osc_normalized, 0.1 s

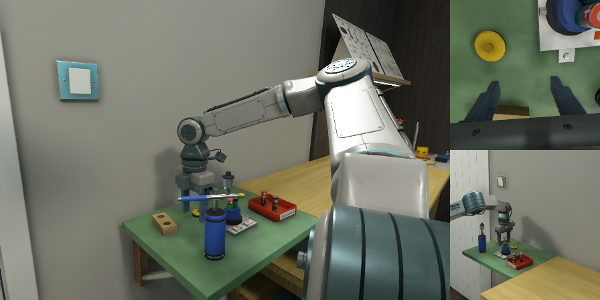R 560 -64 858, 0 0 -100, -98 -21 0, 66. Base. Camera -28 217 1174, 83 -52 -21, -53 -85 3

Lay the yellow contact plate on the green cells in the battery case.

[0.039, -0.032, 0.000, 0.000, 0.000, 0.000, -0.20, 0.000, 0.000, 0.000]
